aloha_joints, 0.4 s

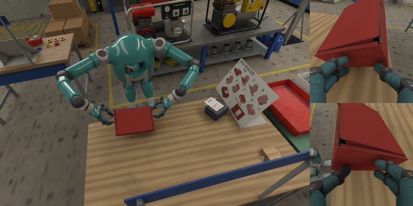R joints 88 81 -60 87 126 -68 28, 568 -249 945, 10 61 -78, 99 -13 3, 45, tips 0 -29 144, 12 34 146, -12 32 147. L joints 79 58 -54 90 -59 48 -145, 568 40 894, 9 -85 -52, -99 -11 1, 48, tips 0 33 145, 12 -32 146, -12 -32 147. Torso joints 409. Base. Camera 1319 -78 1812, -67 12 -73, 25 96 -8
[1.371, 1.014, -0.939, 1.568, -1.032, 0.834, -2.539, 0.38, 0.000, 0.033, 0.145, 0.012, -0.032, 0.146, -0.012, -0.032, 0.147, 1.543, 1.416, -1.052, 1.510, 2.195, -1.194, 0.483, 0.35, 0.000, -0.029, 0.144, 0.012, 0.034, 0.146, -0.012, 0.032, 0.147, 0.409, 0.000, 0.000, 0.000]

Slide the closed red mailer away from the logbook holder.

[1.536, 0.880, -1.199, 1.675, -1.516, 0.514, -2.175, 0.38, 0.000, 0.034, 0.146, 0.012, -0.032, 0.146, -0.012, -0.032, 0.147, 1.204, 1.551, -0.931, 1.451, 2.430, -1.034, -0.059, 0.37, 0.000, -0.033, 0.145, 0.012, 0.032, 0.146, -0.012, 0.032, 0.147, 0.410, 0.000, 0.000, 0.000]
